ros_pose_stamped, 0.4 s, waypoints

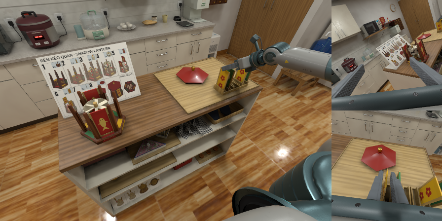R 634 -671 169, 79 1 -62, 1 -100 0, 20. L 464 474 293, 75 -66 -7, -64 -70 -32, 128. Base. Head -28 45. Camera 125 -38 581, 63 -33 -70, -46 -89 0
right_pose: {position: {x: 0.6339, y: -0.6714, z: 0.1685}, orientation: {x: -0.899, y: -0.002, z: -0.439, w: 0.003}}
right_gripper: {position: 0.0198}
left_pose: {position: {x: 0.4644, y: 0.4737, z: 0.2925}, orientation: {x: 0.634, y: -0.365, z: 0.668, w: 0.136}}
left_gripper: {position: 0.1280}
base: {forward: 0.0000, left: 0.0000, turn_left: 0.000}
head: {pan: -0.480, tilt: 0.778}

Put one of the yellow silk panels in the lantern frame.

right_pose: {position: {x: 0.6466, y: -0.6714, z: 0.1484}, orientation: {x: -0.898, y: -0.002, z: -0.439, w: 0.003}}
left_pose: {position: {x: 0.4642, y: 0.4745, z: 0.2923}, orientation: {x: 0.634, y: -0.364, z: 0.669, w: 0.136}}
base: {forward: 0.0001, left: -0.0002, turn_left: -0.001}
